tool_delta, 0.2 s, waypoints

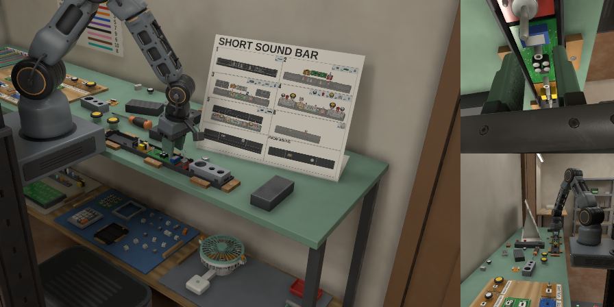R -148 637 1250, -15 98 10, -58 0 -81, 32. Base. Camera 695, 2 46 89, 100 -4 0

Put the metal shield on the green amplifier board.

R487486500500501498519 B500500500
